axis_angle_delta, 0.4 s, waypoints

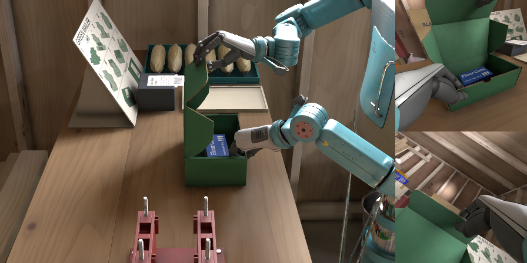R 549 -39 253, 82 23 -53, 54 1 84, 0, tips 16 43 122, 20 55 125, 3 54 126. L 442 69 64, 9 -55 -83, -100 -5 -7, 0, tips 13 -41 124, 17 -53 125, 4 -53 125. Base. Camera 565 1239 772, -1 -88 -48, -100 1 0

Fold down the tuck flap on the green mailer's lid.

right position: -0.6 0.2 -3.8; rotation: -0.13 -0.99 0.00 3.5; gripper: 0.0; thumb: 0.0 0.0 0.0; index: -0.1 0.0 0.0; middle: 0.0 0.0 0.0
left position: 0.0 0.1 -0.5; rotation: 0.58 0.81 -0.01 0.5; gripper: 0.0; thumb: -0.2 -2.5 -1.2; index: 0.3 1.7 -0.8; middle: 0.1 0.9 -0.4
base: 0.0 0.0 0.0
